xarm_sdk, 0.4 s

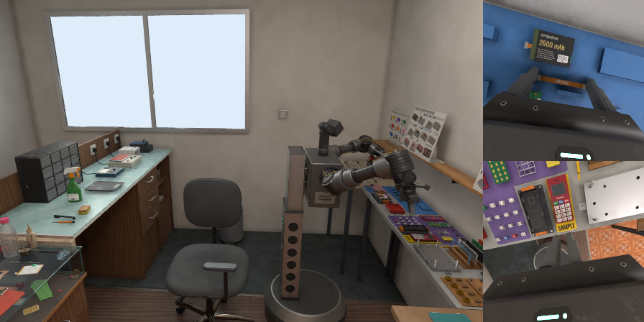R 476 -299 1014, 25 0 -97, 0 -100 -1, 13. L 703 239 868, 50 -1 -86, -1 -100 0, 90. Base. Camera -318 -1877 1754, -7 96 -29, 100 7 0
right.set_servo_cartesian([475.9, -299.3, 1013.7, -179.7, -14.7, -0.4])
right.set_gripper_position(99)
left.set_servo_cartesian([702.9, 239.0, 868.0, 180.0, -30.1, -0.6])
left.set_gripper_position(698)
base.move(0.0, 0.0, 0.0)

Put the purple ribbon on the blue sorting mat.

right.set_servo_cartesian([475.9, -299.2, 1013.7, -179.7, -14.7, -0.4])
left.set_servo_cartesian([703.1, 238.9, 876.7, 180.0, -30.1, -0.6])
left.set_gripper_position(814)
